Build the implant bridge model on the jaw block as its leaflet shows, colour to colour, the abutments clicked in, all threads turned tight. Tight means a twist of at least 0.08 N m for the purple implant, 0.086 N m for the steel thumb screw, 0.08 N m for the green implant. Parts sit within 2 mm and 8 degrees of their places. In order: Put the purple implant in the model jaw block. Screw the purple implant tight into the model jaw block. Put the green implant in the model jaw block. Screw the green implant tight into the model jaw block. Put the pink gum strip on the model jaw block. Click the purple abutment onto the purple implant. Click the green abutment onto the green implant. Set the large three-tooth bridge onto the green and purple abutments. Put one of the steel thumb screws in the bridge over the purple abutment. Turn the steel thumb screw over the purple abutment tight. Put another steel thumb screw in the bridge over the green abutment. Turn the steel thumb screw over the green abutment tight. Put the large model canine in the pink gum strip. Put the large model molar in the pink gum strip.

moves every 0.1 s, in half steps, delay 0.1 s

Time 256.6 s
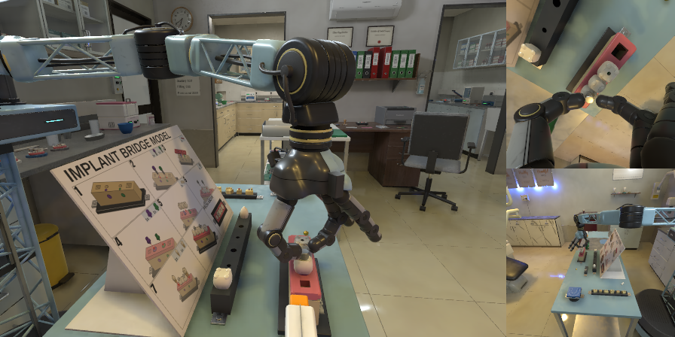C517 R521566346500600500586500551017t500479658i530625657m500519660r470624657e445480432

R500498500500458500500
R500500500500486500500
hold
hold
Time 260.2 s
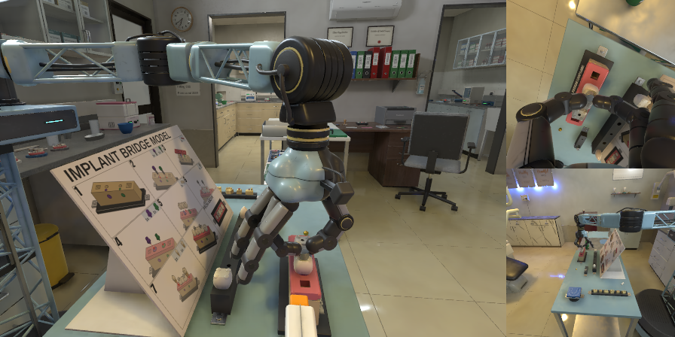C517 R520566346500600500400500491008t500482657i530604672m500513659r470604672e445485434

R500504500500576500500e501508502
R499504498500570500500
R499504498501544502500
hold
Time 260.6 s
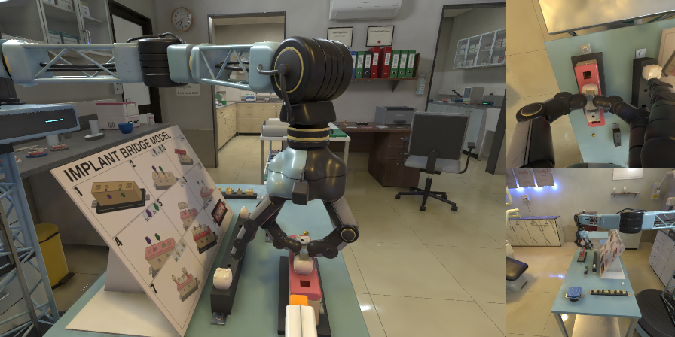C517 R520566346500600500407501536008t500482657i530604672m500513659r470604672e445486434

hold
hold
R497504497500498500500t500501500m500499500
R497502497500494500500t500501500m500499500
R497502497500492500500t500499500m500501500
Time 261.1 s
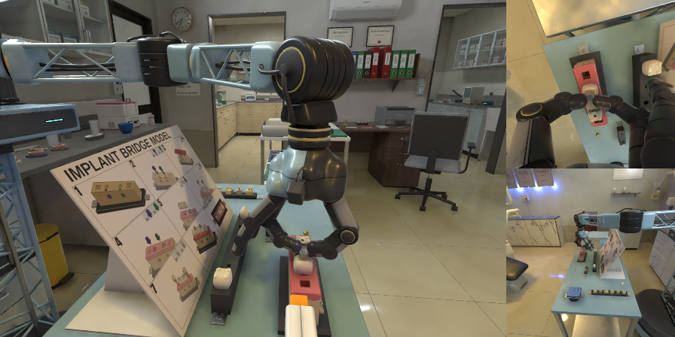C517 R520566346500600500408500538008t500482657i530604672m500513659r470604672e445485433

R497502497500490500500
R497502497500482500500t500498500m500502500
R499502498500472500500t500498500m500502500e502506499
R499502498500456500500t500496500m500503500
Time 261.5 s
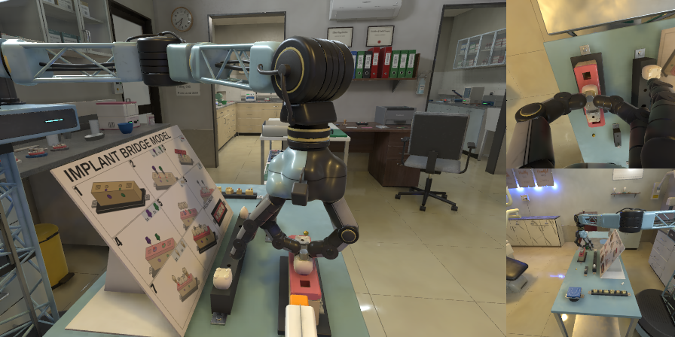C517 R520566346500600500405500530010t500481657i530604672m500514659r470604672e445485433

R500502500500440500500e500500500
R500500500500432500500
R500498500500430500500t500500501i500510494m500502500r500510494e502502499
R500498500500432500500i500514491r500514491
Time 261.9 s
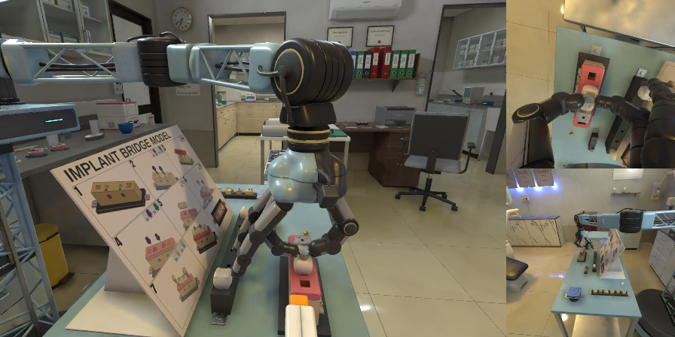C517 R520566346500600500401500490016t500478657i530604672m500517659r470604672e445485433

R500502500500432500500i500516489m500502501r500515490
R502500499500432500500t500501500i500511491r500511491e500498497
R500498497500432500500i500507494r500507494
R499500498500432500500r500504497e500500500
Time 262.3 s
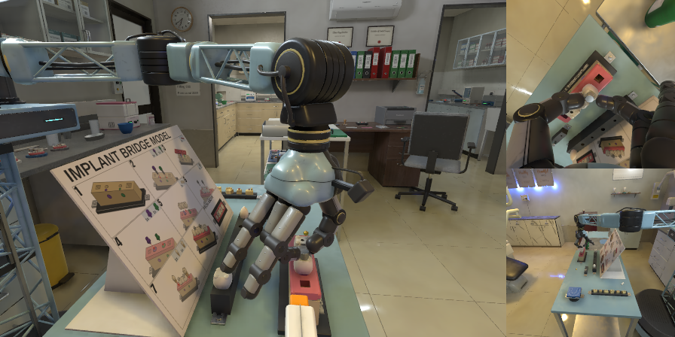C517 R520566345500600500419500442018t500478658i530620661m500519660r470621660e445485433

R500498500500432500500
R500502500500432500500i500501499e500504500
R502502499500432500500i500501499
R500500500500432500500
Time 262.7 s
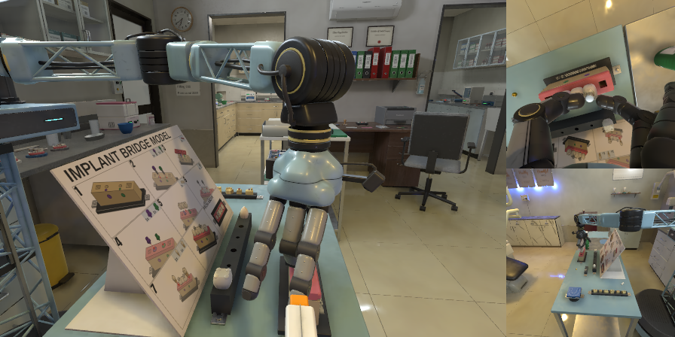C517 R520566345500600500458500409017t500478658i530624657m500519660r470624658e445485432

R500498500500432500500e498494501
R500500500500432500500
R501500502500436500500e502504499
R500498500500460500500
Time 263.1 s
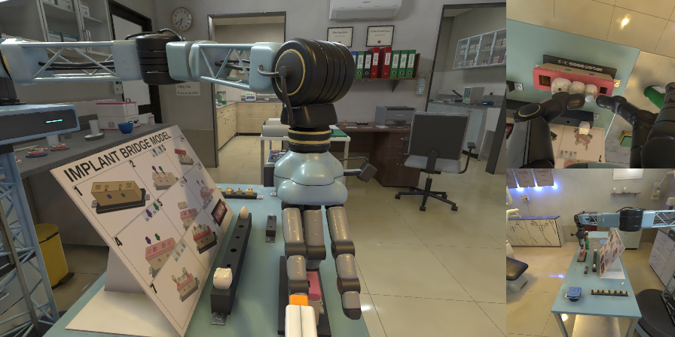C517 R520567345500600500509500400017t500478658i530624657m500519660r470625657e445484432

hold
hold
R500500500
Rt500502500m500498500
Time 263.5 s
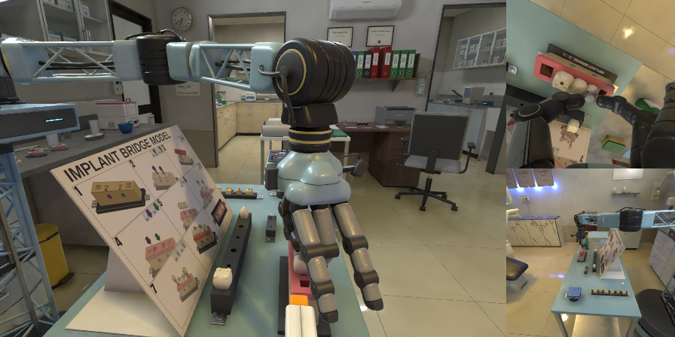C517 R520566345500600500526500404017t500478658i530624657m500519660r470625657e445484432

Rt500505500m500495500
R502502499500502500500m500495500
R502502499500504500500t500504500m500495500
R500502500500508500500t500501499i500500501m500497498
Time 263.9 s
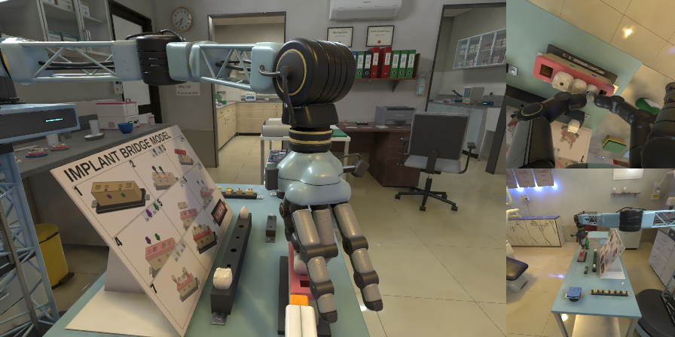C517 R521566345500600500525500403011t500482658i530624657m500515660r470625657e445484432

R500502500500512500500t500506496i500496504m500490494r500494505
R500502500500520500500t500510493i500493506m500483489r500493506
R500500500500540500500t500511493i500493506m500481488r500492506
R500500500500560500500t500512494i500492506m500481489r500492506e498506504
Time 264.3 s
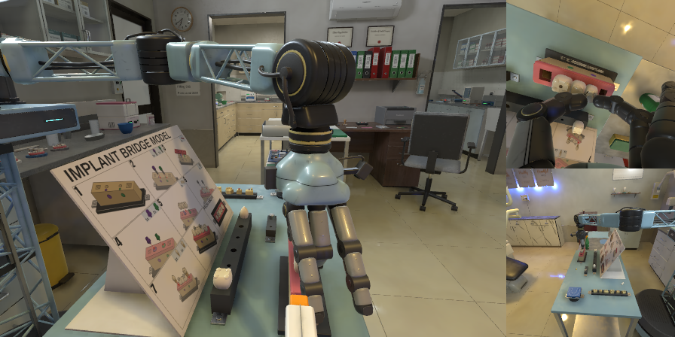C517 R520567345500600500513500401008t500483657i530620661m500514659r470619661e445484432

R499500498500570500500i500492506r500492506
R499500498500570500500i500492506r500492505e500504500
R499500498500570500500i500492505r500492505
R500500500500570500500i500492505r500492505e498504504
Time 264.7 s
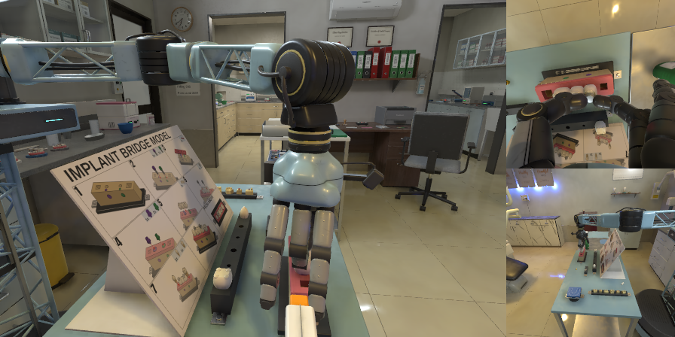C517 R520566345500600500463500407008t500483657i530611668m500514659r470609669e445485432

R500502500500570500500i500493504r500492505
R499502498500572500500i500493504r500492504e500504500
R499502498500572500500i500494503r500493503
R499502498500570500500r500494503e500508503
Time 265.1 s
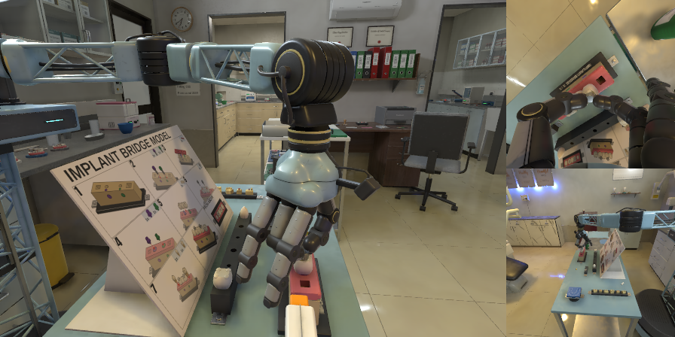C517 R520566346500600500421500439008t500483657i530601673m500514659r470599674e445485433

R499502498500570500500i500496501
R499502498500572500500e501508502
R499504498500572500500t500512493i500497501
R499504498500572500500
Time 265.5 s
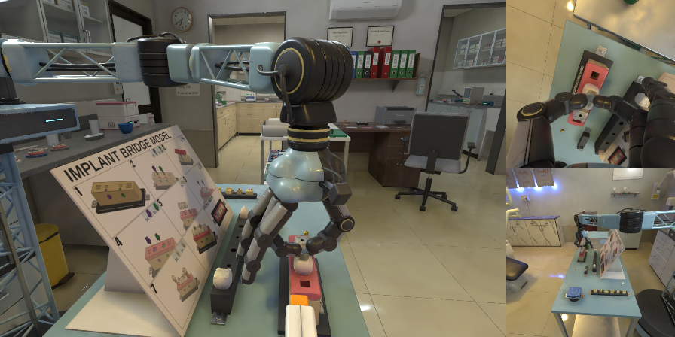C517 R520566346500600500401500488007t500483657i530596675m500514659r470595676e445486433

R499506498500572500500e502504499
R499506496500566500500
R499506496501542502500
hold
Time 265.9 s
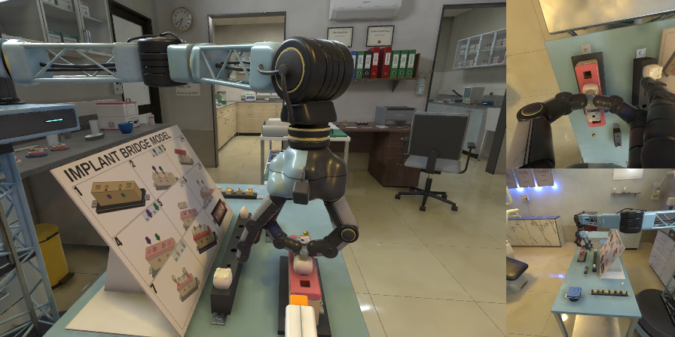C517 R521566346500600500407501536007t500483657i530595676m500514659r470595677e445485434

hold
R497506497500500500500
hold
Rt500509495m500485492
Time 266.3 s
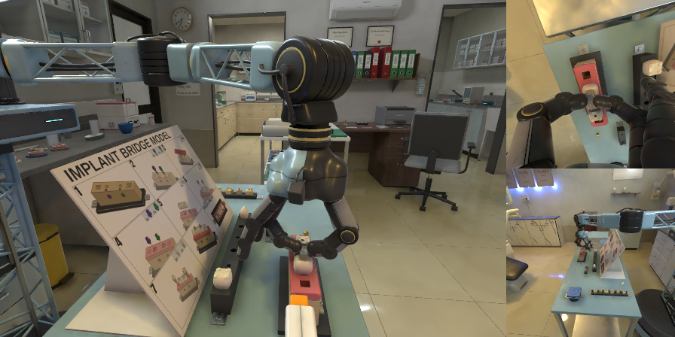C517 R521566346500600500408500539007t500483657i530595676m500514659r470595677e445485433

R497504497t500503499m500495498
R497502497t500499500m500500501
Rm500501500
Rt500499500
R497502497t500498500m500502500
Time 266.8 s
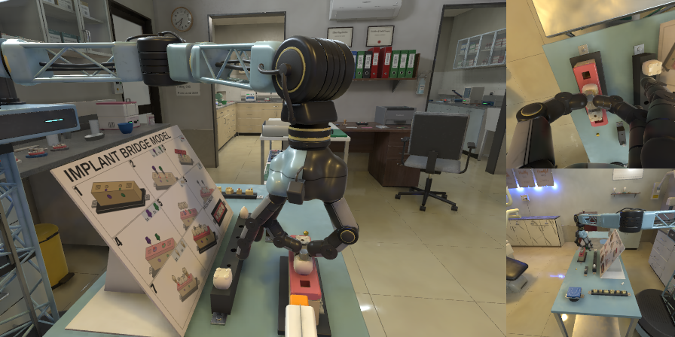C517 R520566346500600500408500539008t500482657i530595676m500514660r470595677e445485433

Rt500496500m500504500
Rt500494500i500510495m500506500r500510495
Ri500517491r500517491
Rt500498500i500517490r500519489
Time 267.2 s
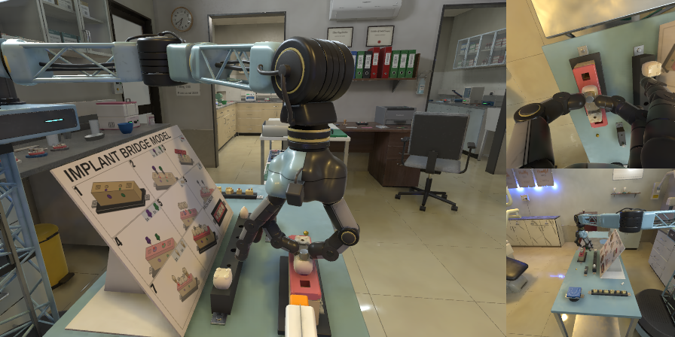C517 R520566346500600500408500539016t500479657i530597675m500518659r470597676e445485433

R500496500i500516489r500515489
R500482503t500500501i500513490m500501501r500511491e498500507
R499468508499498498500i500510492r500509492
R497470521499486496500r500507495
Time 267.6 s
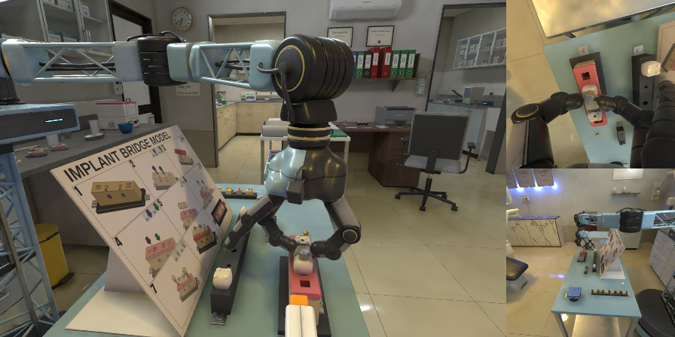C517 R520564346500600500408500539021t500476657i530619662m500520660r470617663e445485433

R495480534498470494500i500503498r500504497
R493488551494452490500e484490577
R491492560491438484500e479492592
R490496562487432482500e473492597
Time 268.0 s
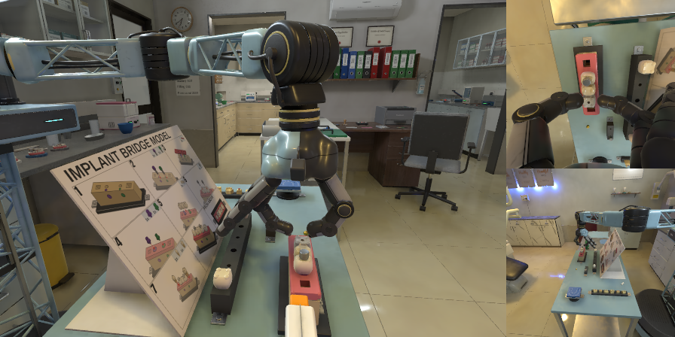C517 R519560353506600498402506518021t500476658i530625657m500521660r470625657e443482444

R490500556484432482500e470494591
R492502555483430483500e469500584
R492502555481430487500e472502572
R492504555481430493500e474512562
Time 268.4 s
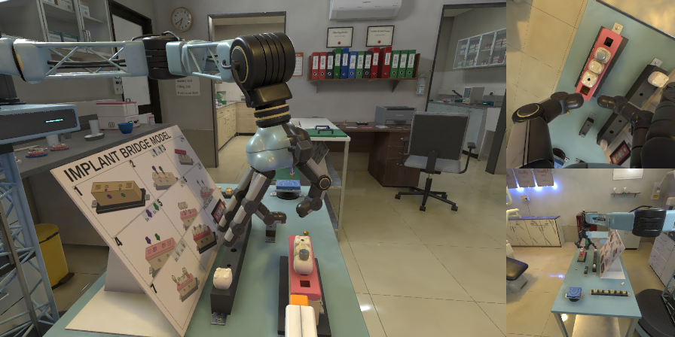C517 R518559365522597495408519466021t500476658i530625657m500521660r470625657e437480463

R493508553482428497500e476516552
R495508552482428500500e477512546
R493508551481430503500
R493506551481432503500e479518539
